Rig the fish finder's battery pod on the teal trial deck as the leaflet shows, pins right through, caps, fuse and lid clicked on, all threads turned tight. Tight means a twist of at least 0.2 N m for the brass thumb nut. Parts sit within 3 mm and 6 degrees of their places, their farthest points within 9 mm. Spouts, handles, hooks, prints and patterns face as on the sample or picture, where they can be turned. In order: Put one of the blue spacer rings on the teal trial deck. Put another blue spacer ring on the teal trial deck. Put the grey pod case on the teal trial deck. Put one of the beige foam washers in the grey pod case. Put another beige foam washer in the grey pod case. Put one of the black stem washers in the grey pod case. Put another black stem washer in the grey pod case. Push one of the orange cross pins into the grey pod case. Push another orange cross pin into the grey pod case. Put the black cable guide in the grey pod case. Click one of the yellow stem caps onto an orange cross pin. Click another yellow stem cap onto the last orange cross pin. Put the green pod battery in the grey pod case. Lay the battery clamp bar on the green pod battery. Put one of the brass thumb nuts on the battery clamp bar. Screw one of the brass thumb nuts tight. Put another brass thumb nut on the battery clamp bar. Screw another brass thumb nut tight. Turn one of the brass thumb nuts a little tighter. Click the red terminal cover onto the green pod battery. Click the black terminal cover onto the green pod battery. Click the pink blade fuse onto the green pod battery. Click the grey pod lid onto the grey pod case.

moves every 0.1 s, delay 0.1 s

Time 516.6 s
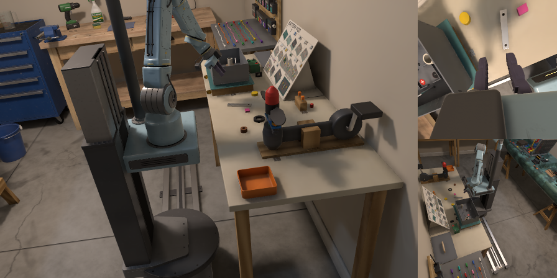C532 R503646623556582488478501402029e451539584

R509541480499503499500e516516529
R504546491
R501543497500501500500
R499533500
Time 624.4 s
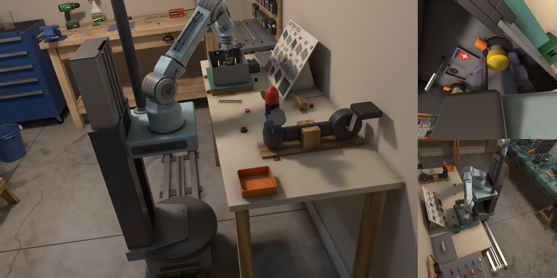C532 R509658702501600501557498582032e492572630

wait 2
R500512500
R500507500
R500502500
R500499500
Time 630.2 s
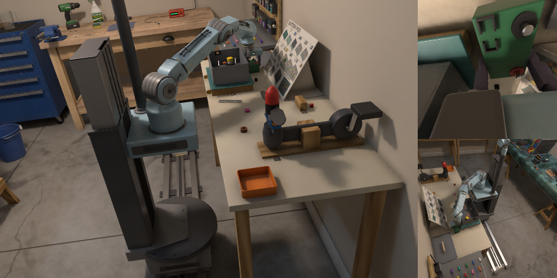C532 R537673712500600499599500517054e498601644

R500452501
R500450500501502500500
R500453499501506500500
R498462498500517500500
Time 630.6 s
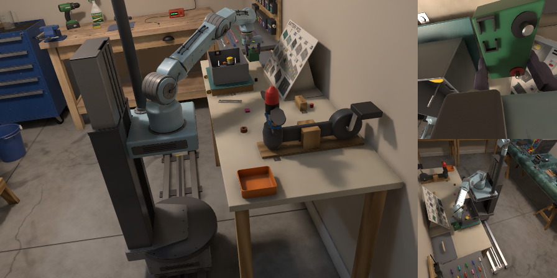C532 R537655713500600500599500516054e496594643

R496471497500527500500
R496477496500532500500e497488495
R496481495500534500500
R495483494500535500500
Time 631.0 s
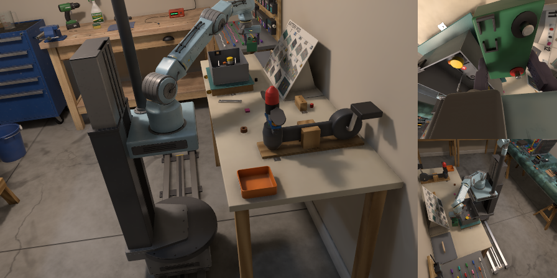C532 R536641711500600500598500479054e493589642

R493483492500535500500
R492484491500535500500
R491485490500534500500
R490487490500535500500
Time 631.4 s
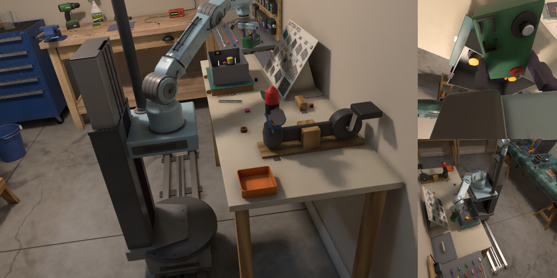C532 R533634708500600500573500432054e490581639

R489488489500535500500
R488489488500535500500
R488489488500535499500
R489490488499535499500
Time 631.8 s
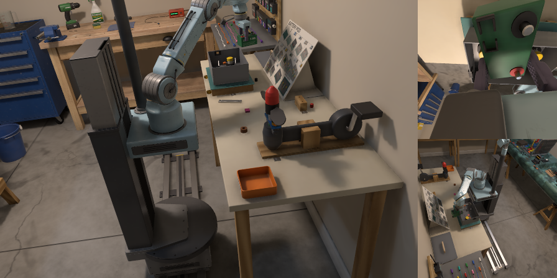C532 R529629703500600501528501404054e485571634

R489490488499535500500
R489490487500535501500
R488489487500534500500
R489490488499534500500
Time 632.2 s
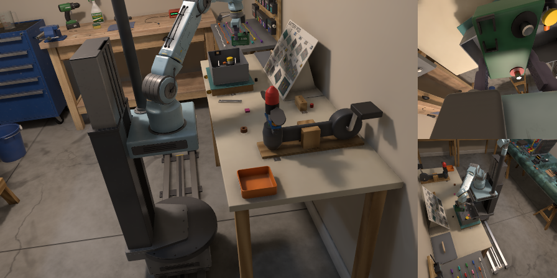C532 R524625698500600501474501403054e479562630

R488491488499535500500
R488493487500535500500
R488496486500535500500
R489503488500535501500
